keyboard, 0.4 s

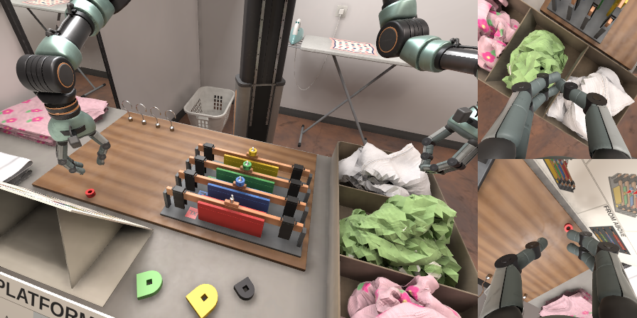R -355 445 482, 1 100 2, -83 2 -56, 30, tips 0 -24 146, 12 23 147, -12 23 147. L 454 350 424, -41 91 -10, -23 1 97, 0, tips 0 6 144, 12 -3 146, -12 -3 146. Base. Camera 1397, 4 64 76, 100 -6 0

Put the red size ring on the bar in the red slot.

R> a26 f37 s2 k1 e1 j1
